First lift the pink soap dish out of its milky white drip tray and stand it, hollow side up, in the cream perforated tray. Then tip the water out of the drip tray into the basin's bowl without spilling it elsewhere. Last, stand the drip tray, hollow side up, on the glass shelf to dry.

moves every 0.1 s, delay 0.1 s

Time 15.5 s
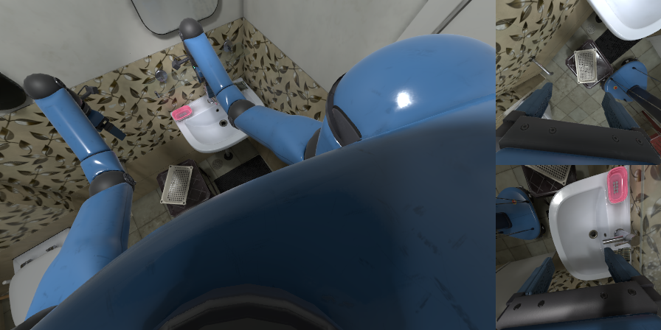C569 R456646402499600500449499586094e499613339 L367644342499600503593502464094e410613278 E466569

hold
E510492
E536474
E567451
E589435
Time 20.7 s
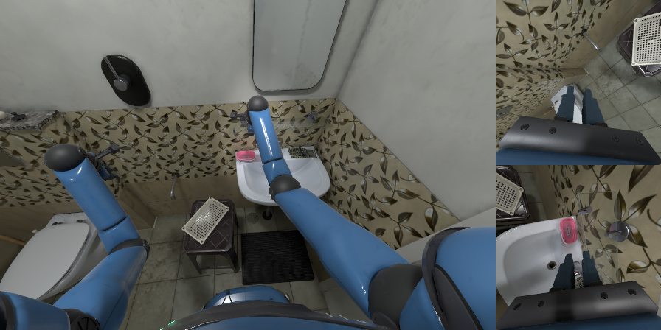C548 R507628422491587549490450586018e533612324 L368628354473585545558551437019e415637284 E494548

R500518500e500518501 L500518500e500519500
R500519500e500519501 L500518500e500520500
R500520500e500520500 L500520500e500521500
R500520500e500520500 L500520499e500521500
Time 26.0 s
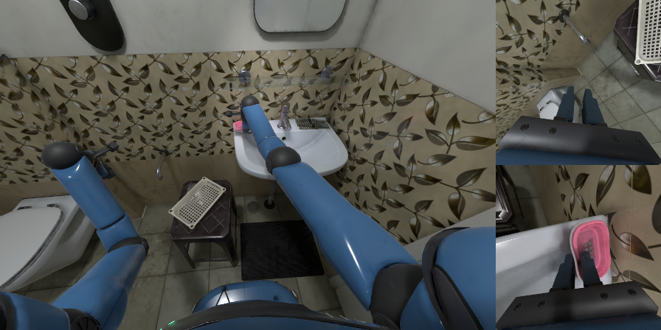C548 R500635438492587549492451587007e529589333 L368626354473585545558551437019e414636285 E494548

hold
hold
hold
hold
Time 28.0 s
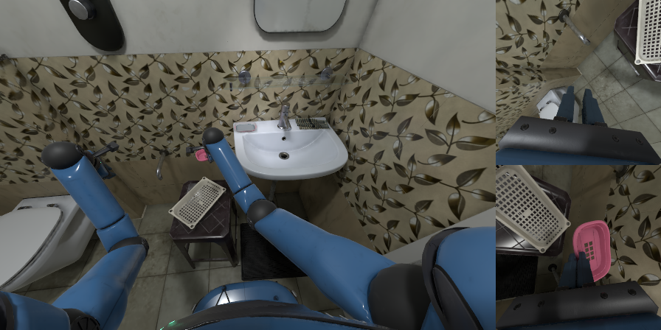C548 R455651390473588540457452576006e515625305 L368626354473585545558551437019e414636285 E494548

R484543470500491501500
R484543469500491500500
R485542469500490500500
R484542469500490500500
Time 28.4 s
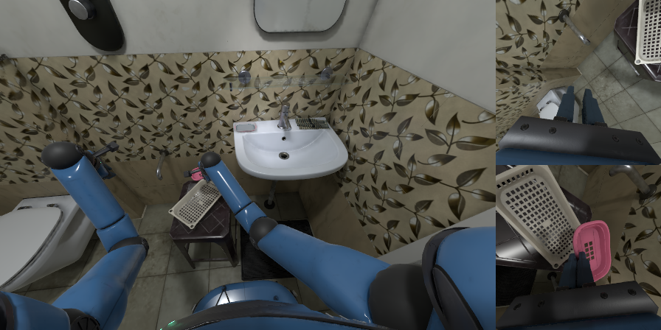C548 R448670377467587536446452569006e517634295 L368626354473585545558551437019e414636285 E494548

R485542470500491500500
R486539472500491500500
R489530477500493501500
R492521484500495501500
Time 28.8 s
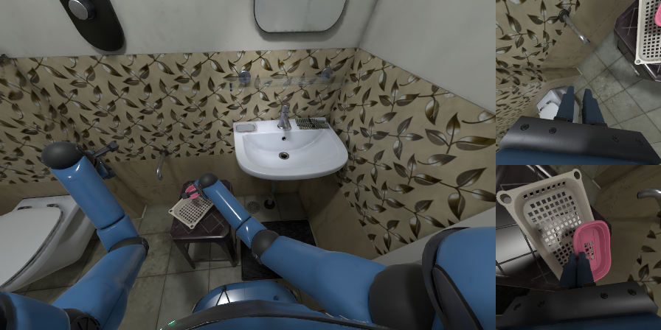C548 R442687365463587531438452562006e518639288 L368626354473585545558551437019e414636285 E494548

R496511492
hold
hold
hold
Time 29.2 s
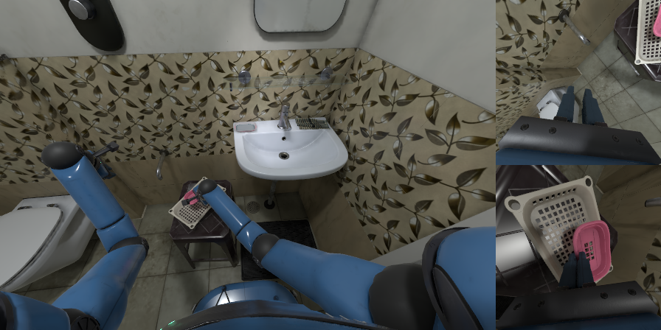C548 R441690363462587530437451560006e519639287 L368626354473585545558551437019e414636285 E494548

hold
hold
R500498500
hold
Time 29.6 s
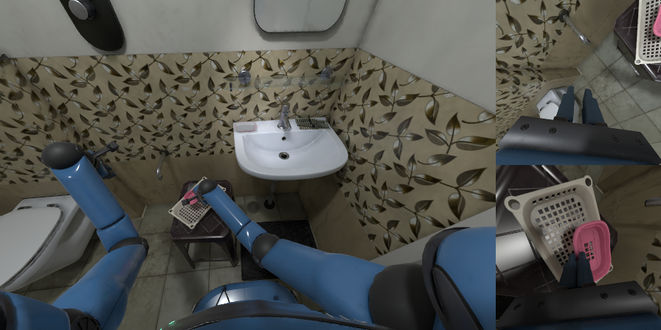C548 R441690363462587530437451560006e518639287 L368626354473585545558551437019e414636285 E494548

hold
R500500500
hold
R500505500
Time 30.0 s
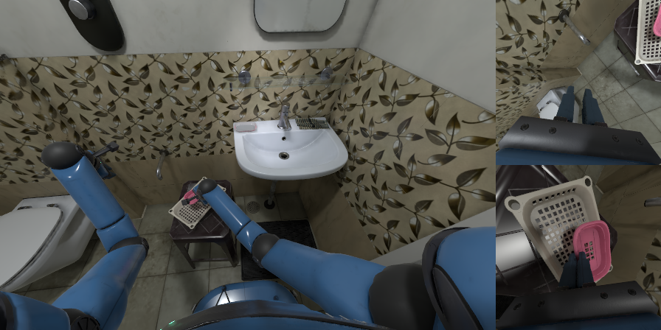C548 R441690363462587530437451560006e518639287 L368626354473585545558551437019e414636285 E494548

R501514500
R501522499
R501526499
R501524499
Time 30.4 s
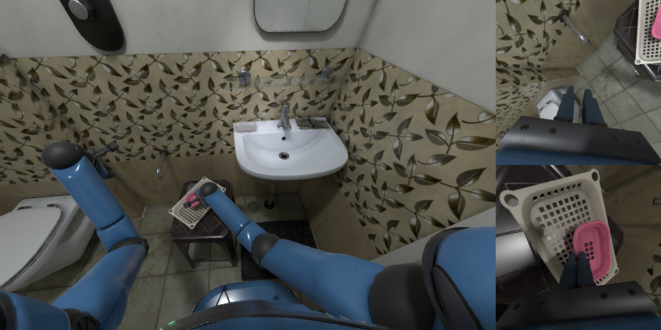C548 R441699363462587530437452560006e518639288 L368626354473585545558551437019e414636285 E494548

R500519500
R500512500500499501520
R501505499
R501501499500500500500
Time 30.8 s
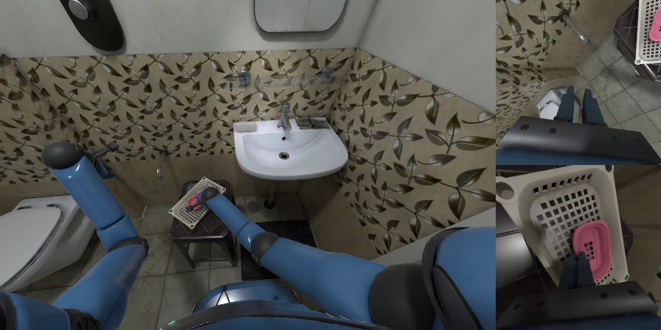C548 R441704363461587530437451560006e518639288 L368626354473585545558551437019e414636285 E494548

hold
hold
hold
hold
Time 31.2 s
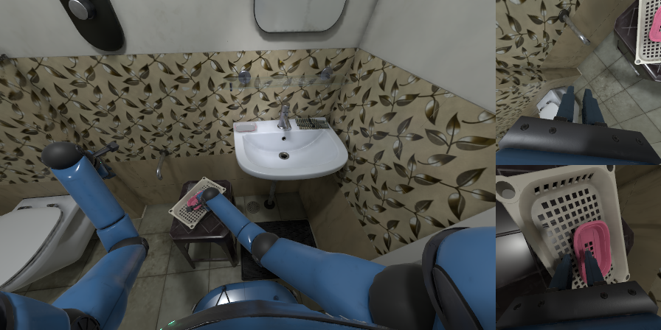C548 R441705363461587530437451560026e518639288 L368626354473585545558551437019e414636285 E494548

hold
R504490497
R509478494
R512470494500501500500
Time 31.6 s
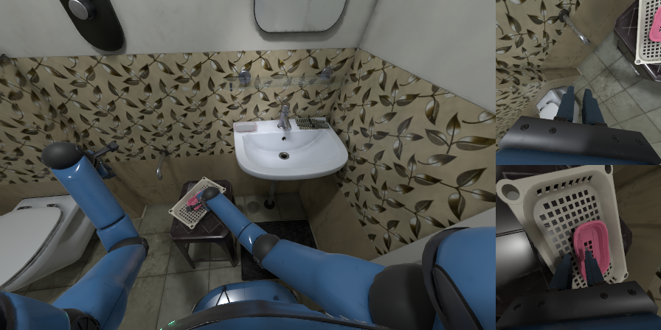C548 R443700361461587530437451560026e521641286 L368626354473585545558551437019e415636285 E494548

R513464496500502500500
R514457502499504501500
R513451509499506502493
R513449512499507502500
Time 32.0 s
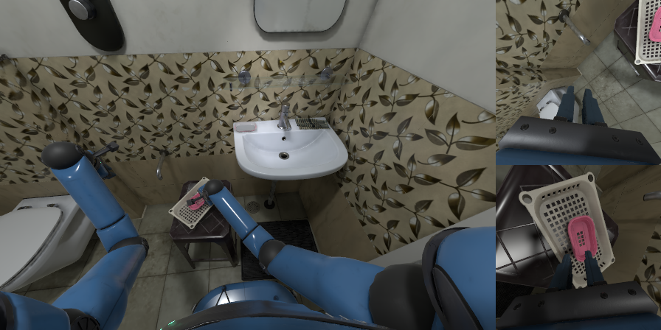C548 R449681362461587532441450564026e524643284 L368626354473585545558551437019e414636285 E494548

R514448513499507502500
R516449514499507502500
R518449516498507502500
R521453519498508502500
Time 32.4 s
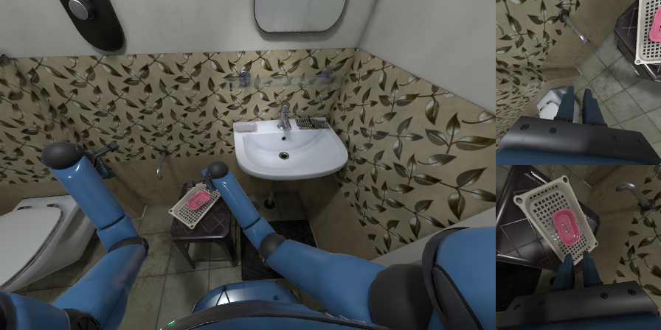C548 R456658368462586534450450571019e523640290 L368626354473585545558551437019e414636285 E494548

R525456523499508502500
R529460526499507502500
R531464527498507502500
R533467528498507502500
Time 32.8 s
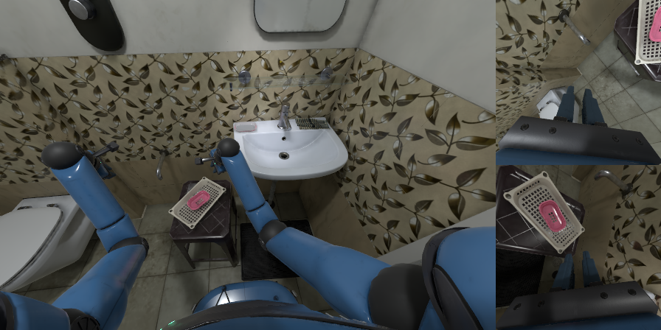C548 R468641379463585537460450577019e525634300 L368626354473585545558551437019e414636285 E494548

R534467529499507502500
R534468530499507502500
R534470531499507502500
R533475534499507502500
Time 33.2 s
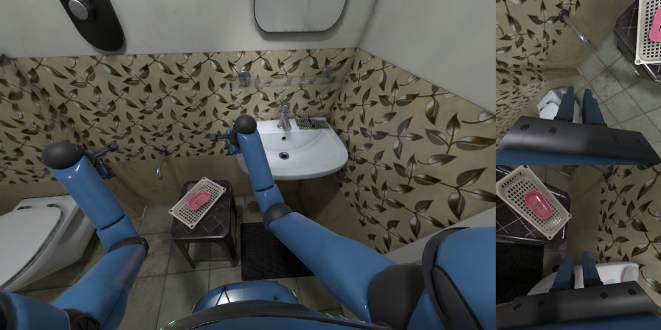C548 R484626392464585539471450582019e529626312 L368626354473585545558551437019e414636285 E494548

R531481538499507503500
R529490544499507503500
R526498547499507502500
R523504548499507502500
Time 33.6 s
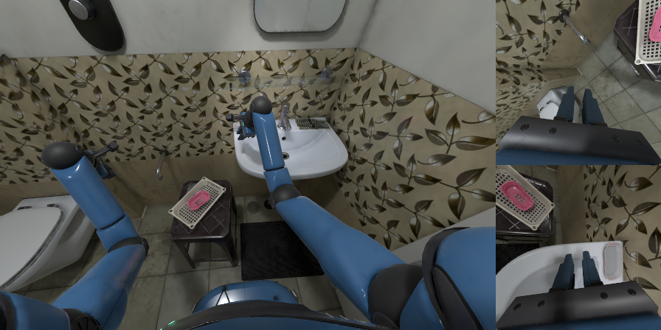C548 R496622411465584541482451585019e535615323 L368626354473585545558551437019e414636285 E494548

R520509549500507502500
R515514545500506502500
R508518538500505501500
R501520526
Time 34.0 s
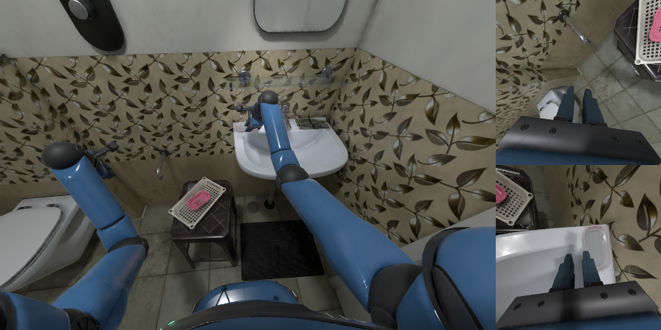C548 R503628431467584542491452587019e538601331 L368626354473585545558551437019e414636285 E494548

R495518515501501500500
R495511507
hold
hold
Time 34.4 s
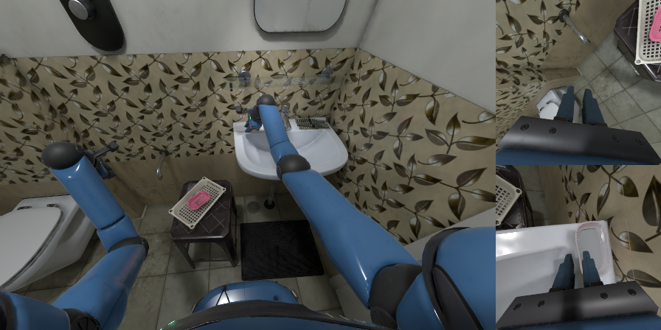C548 R502633435467584543492452587019e538596333 L368626354473585545558551437019e414636285 E494548

hold
hold
hold
R499500499
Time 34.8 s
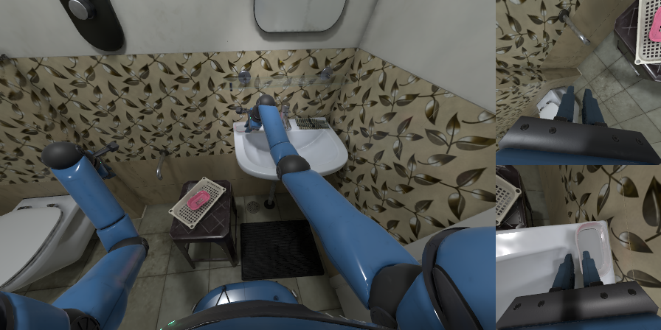C548 R502633435467584543491452587019e538597333 L368626354473585545558551437019e414636285 E494548

hold
hold
R500500500
hold
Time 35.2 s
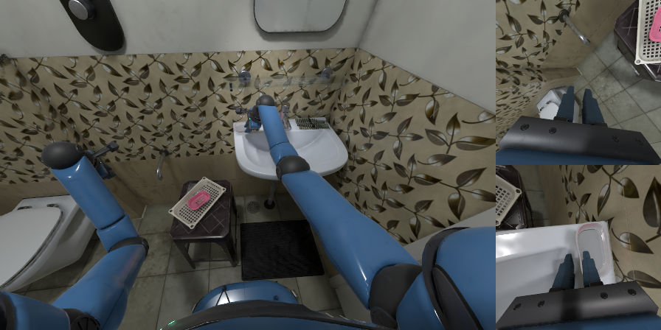C548 R502633435467584543491452587019e538597333 L368626354473585545558551437019e414636285 E494548

hold
R499504503
R497508505
R496508506
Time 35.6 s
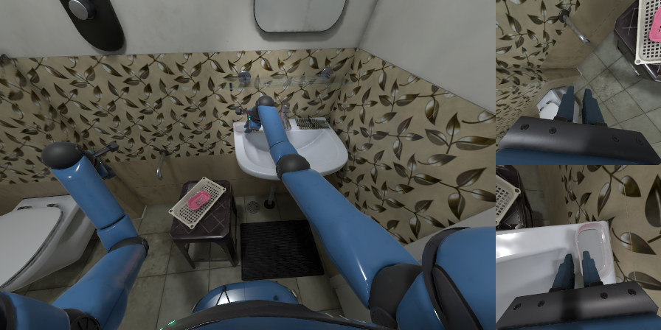C548 R501635437467584543491452587019e537595333 L368626354473585545558551437019e414636285 E494548

R497508505
R499504503
hold
hold
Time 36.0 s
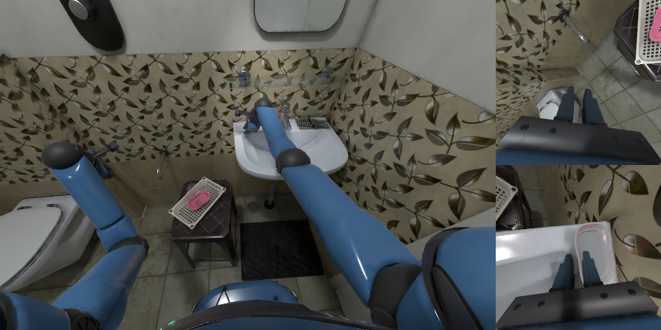C548 R500637438467584543491452587019e537591334 L368626354473585545558551437019e414636285 E494548

R500499500500500500481
hold
hold
hold
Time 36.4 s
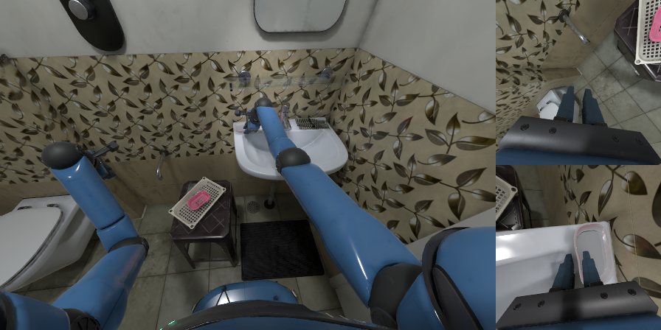C548 R500637438467584543491452587015e537591335 L368626354473585545558551437019e414636285 E494548

hold
hold
hold
hold
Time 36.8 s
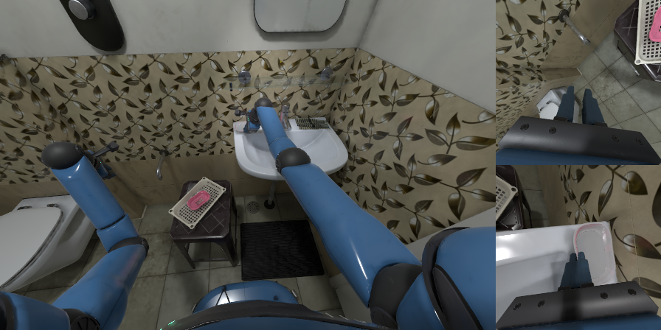C548 R500637438467584543491452587002e537591335 L368626354473585545558551437019e414636285 E494548

hold
hold
hold
hold
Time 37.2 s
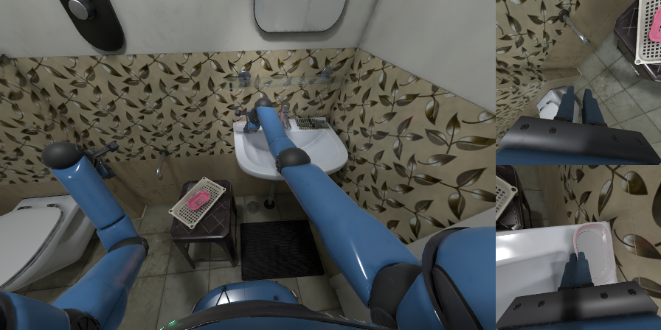C548 R500637438467584543491452587002e537591335 L368626354473585545558551437019e414636285 E494548

hold
hold
hold
hold
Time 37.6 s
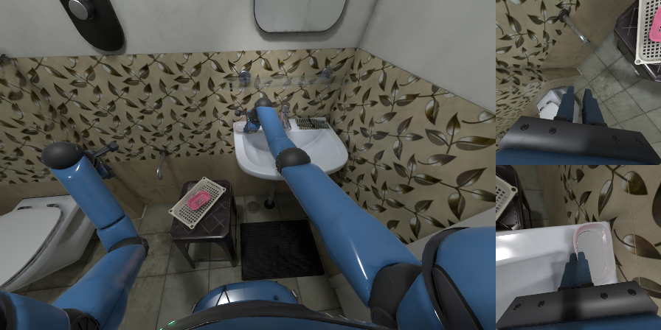C548 R500637438467584543491452587002e537591335 L368626354473585545558551437019e414636285 E494548

hold
hold
hold
R502494494498500500500
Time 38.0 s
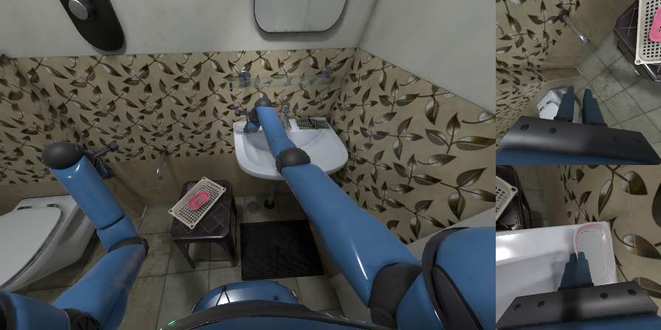C548 R500637438467584543491452587002e537591335 L368626354473585545558551437019e414636285 E494548

R503490488495500500500
R505492483495500500500
R509494478
R514496471
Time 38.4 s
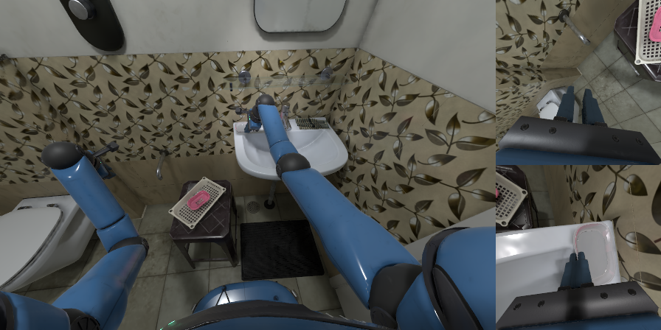C548 R503634431467586539491457590002e538600332 L368626354473585545558551437019e414636285 E494548

R518498465499499499500
R522499463
R525499464
R530500467
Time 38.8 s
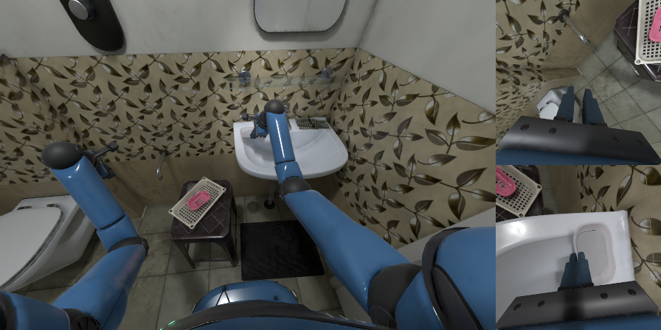C548 R512633415467587538490457590002e543618322 L368626354473585545558551437019e414636285 E494548

R534500471499500499500
R537500475500500498500
R538500478500499498500
R539500479500499498500
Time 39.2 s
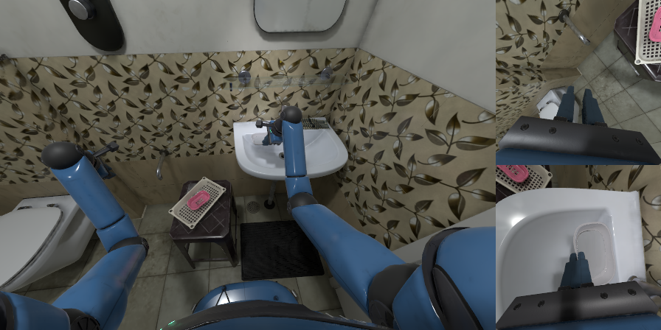C548 R528632403469587538489457590002e551627316 L368626354473585545558551437019e414636285 E494548

R539499480501500497500
R536498483503500493500
R532496488505501489500
R523494495505501485500
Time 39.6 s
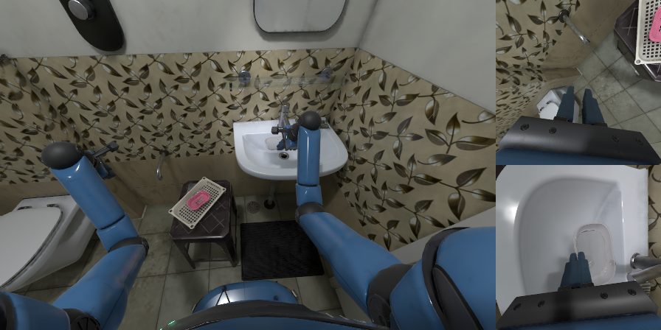C548 R544632396478588543485454587002e556632311 L368626354473585545558551437019e414636285 E494548

R515494500504500483500
R508494502503500482500
R504494501503500482500
R501494500502501482500
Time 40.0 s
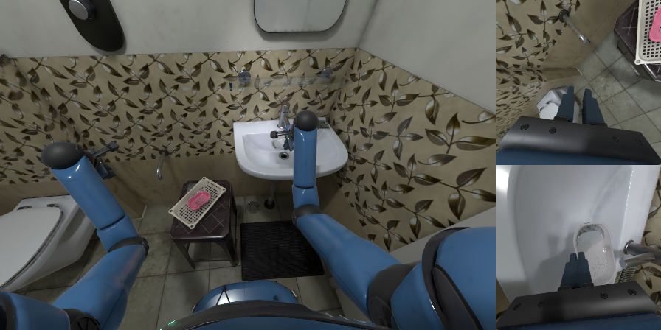C548 R549629396502588547473455585002e551632310 L368626354473585545558551437019e414636285 E494548

R498494499501501482500
R496494499501500482500
R495494499500500482500
R495494499499501482500
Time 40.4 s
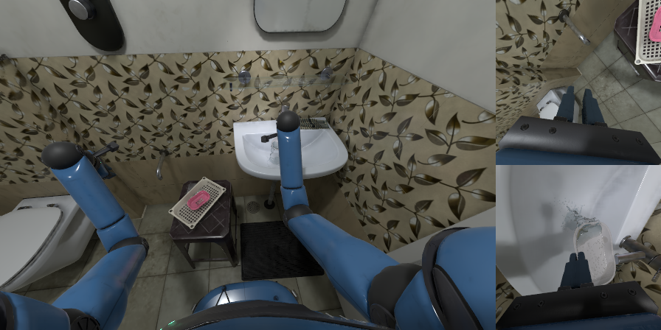C548 R547627396526584548462463585002e543632310 L368626354473585545558551437019e414636285 E494548

R494494499499502482500
R493494498500501482500
R493493498500501482500
R493493499501501482500
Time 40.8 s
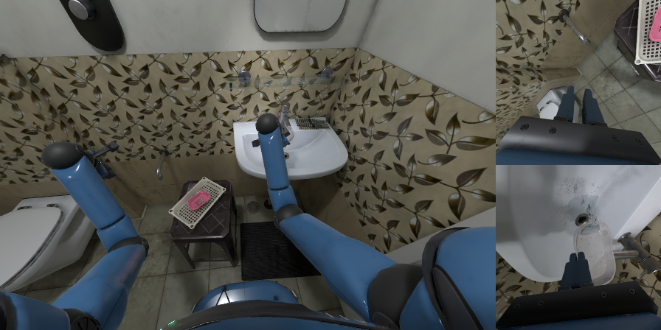C548 R544624395549574546455476586002e535631309 L368626354473585545558551437019e414636285 E494548

R492494499502500482500
R492495499502500483500
R492496499502500483500
R493496499502500485500
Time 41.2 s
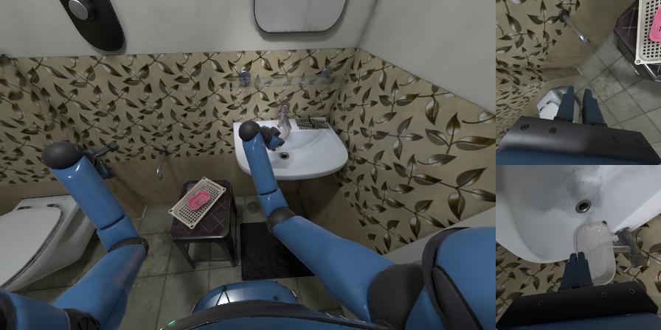C548 R541622395567556548450487586002e529632306 L368626354473585545558551437019e414636285 E494548

R494496499501500487500
R495497499501500490500
R496498499501500493500
hold
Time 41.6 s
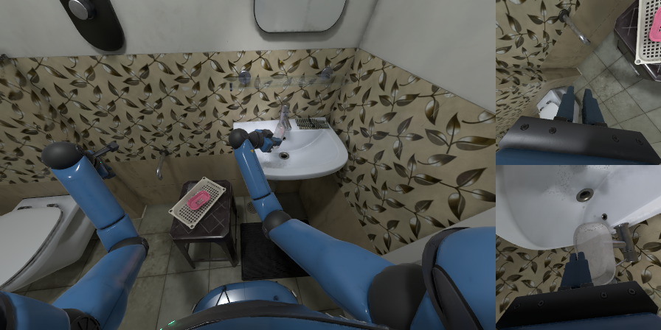C548 R538620395575544549449493586002e527632304 L368626354473585545558551437019e414636285 E494548

hold
hold
hold
hold
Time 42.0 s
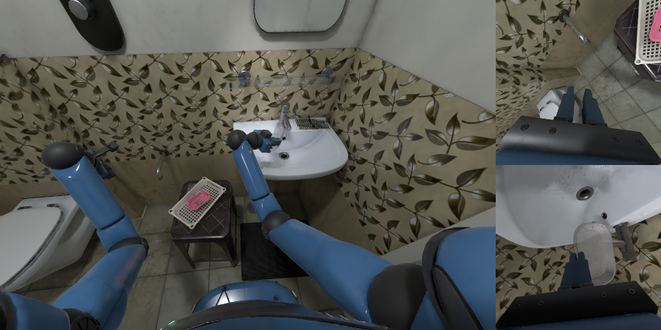C548 R538620395575544549449494585002e527632304 L368626354473585545558551437019e414636285 E494548

hold
hold
hold
R500495501501499504500
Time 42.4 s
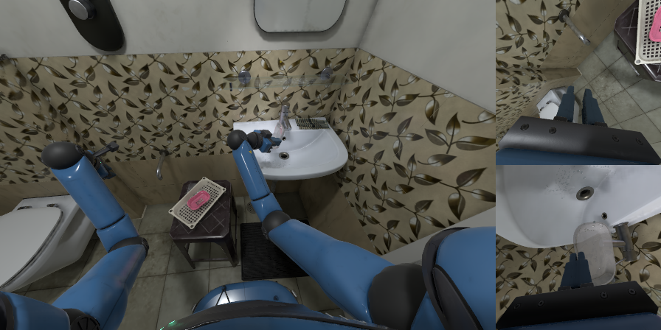C548 R538620395575544549449494586002e527632304 L368626354473585545558551437019e414636285 E494548

R500490502501499509500
R500485502501499513500
R499481503501499516500
R499479504502498518500
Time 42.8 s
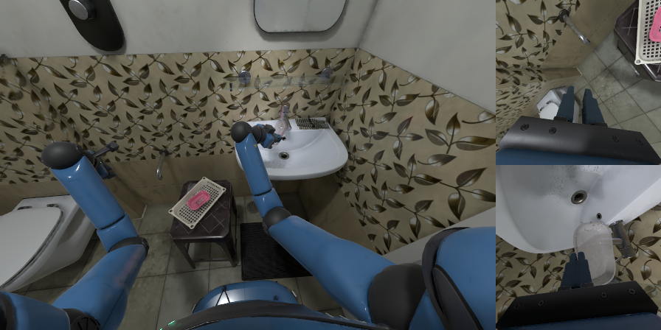C548 R538614396565556551449482584002e527629308 L368626354473585545558551437019e414636285 E494548

R499478504503497518500
R499478504505496517500
R498478505507496517500
R499478505508496516500
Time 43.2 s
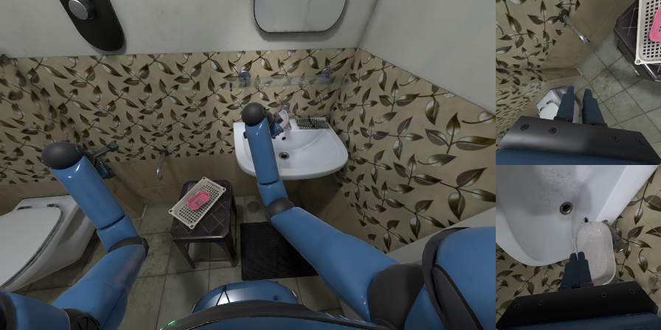C548 R537604398545567559452462579002e530624314 L368626354473585545558551437019e414636285 E494548

R499478505508495516500
R498478505508495516500
R498477506507496517500
R498477507506496517500
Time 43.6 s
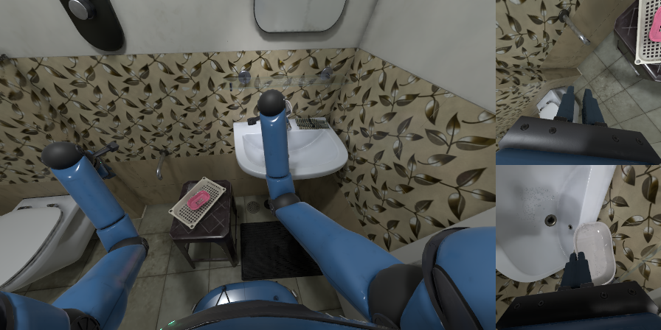C548 R536595400523568569459442571002e535621318 L368626354473585545558551437019e414636285 E494548

R498476508505496517500
R498475508503496518500
R497474509502496518500
R497473511501496518500
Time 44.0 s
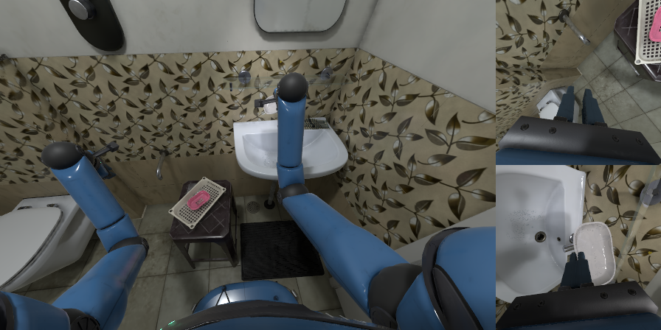C548 R535584404501568574473429565002e542615324 L368626354473585545558551437019e414636285 E494548

R497472512500495518500
R497471512498495518500
R497471514497495517500
R496472520494495515500
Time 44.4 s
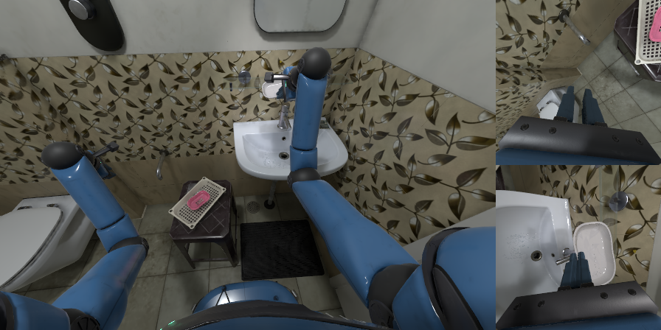C548 R534571410477567571488426566002e550603332 L368626354473585545558551437019e414636285 E494548

R496476526490495513500
R496485529487496507500 L500500500
R496495529486497501500
R497500529489498499500
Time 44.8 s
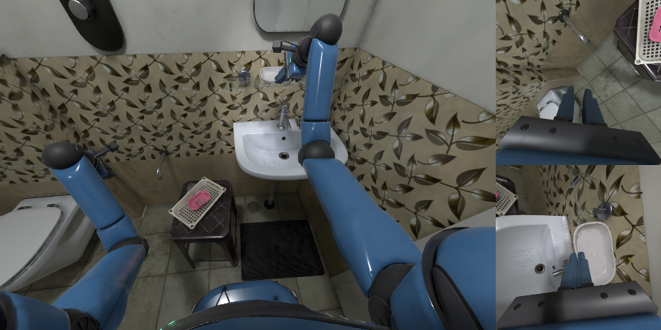C548 R532564422465576555492439579002e553581339 L368626354473585545558551437019e414636285 E494548

R497503528493499499500
R498505528495500498500
R498508525495500498500
R498512518494500498500
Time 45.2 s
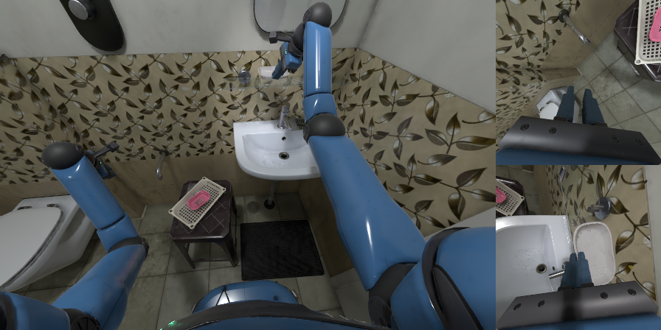C548 R531566434465582546490448585002e553562340 L368626354473585545558551437019e414636285 E494548

R499513510494500499500
R500507503
hold
R500501500
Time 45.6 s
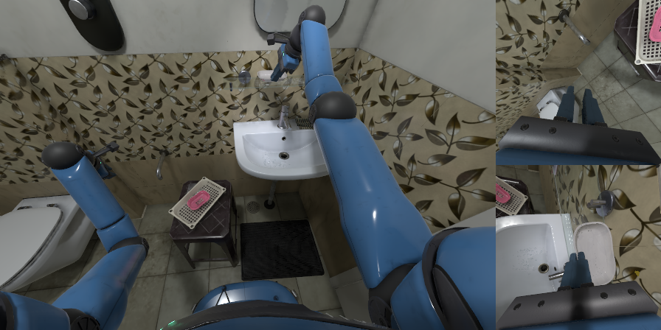C548 R531570437466584542490453587002e553553339 L368626354473585545558551437019e414636285 E494548

R500501500500500499500
hold
hold
R500501500
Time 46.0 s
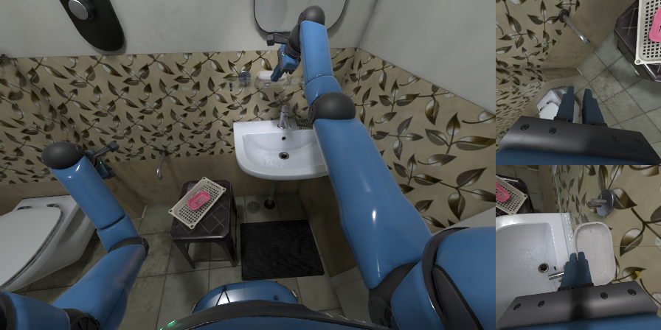C548 R531570437466584542490453588002e553552339 L368626354473585545558551437019e414636285 E494548

R500503500
R500505499
R500505500
R500505500
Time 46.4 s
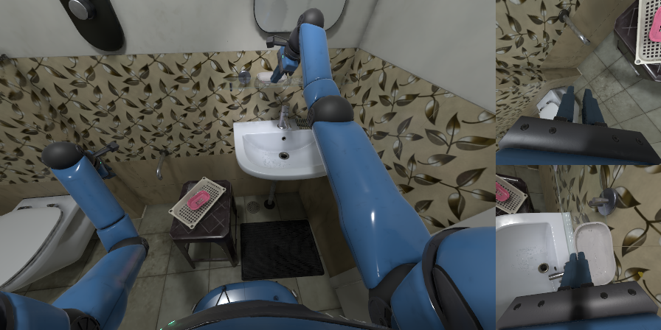C548 R530572437466584542490453588002e552555340 L368626354473585545558551437019e414636285 E494548

R500505499
R500505499
R500500500500500500500
hold
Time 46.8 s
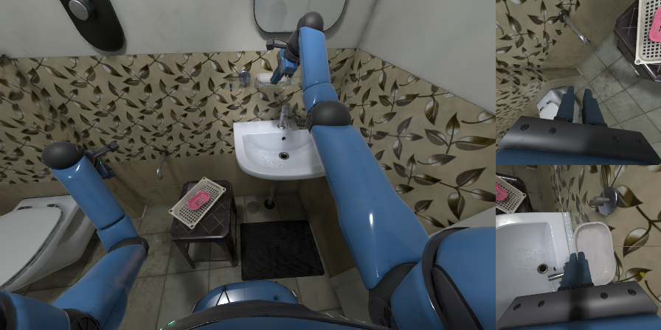C548 R530572437466584543490452587002e553557340 L368626354473585545558551437019e414636285 E494548

hold
hold
hold
hold
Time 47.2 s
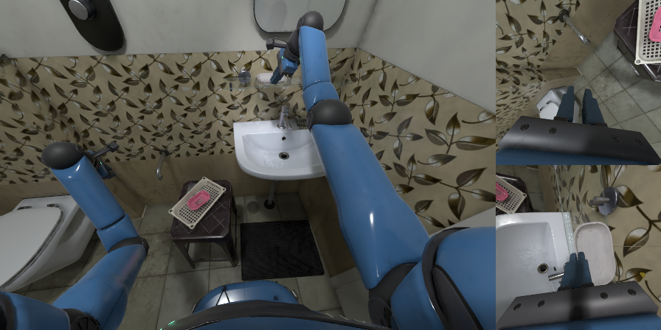C548 R530572437466584542490452587002e552557340 L368626354473585545558551437019e414636285 E494548

R500500500500500500517
R500500500499500500500
hold
hold
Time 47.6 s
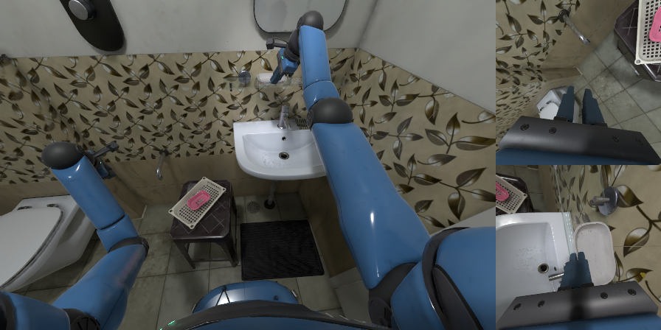C548 R530573437466584541490453588015e553555340 L368626354473585545558551437019e414636285 E494548

hold
R503493496
R506485491501500500540
R508483486503500500540
